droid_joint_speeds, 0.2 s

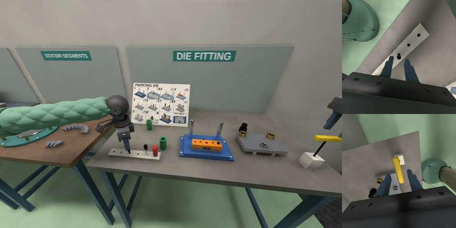R joints 110 83 -91 113 -81 106 -62, 603 -562 202, 0 0 -100, -100 -5 0, 44. L joints 93 70 -87 137 95 -93 10, 520 289 75, 0 0 -100, 84 54 0, 30. Torso joints 539. Base. Camera 148 13 475, 86 14 -48, 16 -99 0

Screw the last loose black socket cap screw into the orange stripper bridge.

[0.00, 0.00, 0.00, 0.00, 0.00, 0.00, 0.00, 0.60, -0.02, 0.00, -0.01, 0.00, -0.03, 0.02, 0.00, 0.73, 0.000, 0.000, 0.000, 0.00]
